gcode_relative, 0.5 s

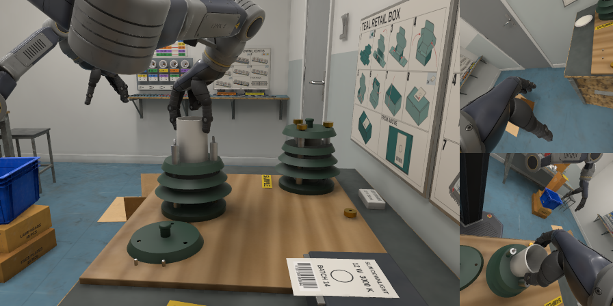R 447 -200 201, 0 0 -100, -27 96 0, 58, tips 15 8 124, 24 81 126, 7 81 125, -10 43 56, -22 42 51. L 435 273 219, 0 0 -100, -100 0 0, 96, tips 15 12 123, 21 -106 124, 4 -106 125, -13 -107 122, -28 -104 102. Base. Camera 67 -813 321, 60 76 -25, 79 -62 0

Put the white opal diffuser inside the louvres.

T1 G91 G1 X0.3 Y-0.2 Z-9.3 A0.0 B0.0 C0.0 S43.0
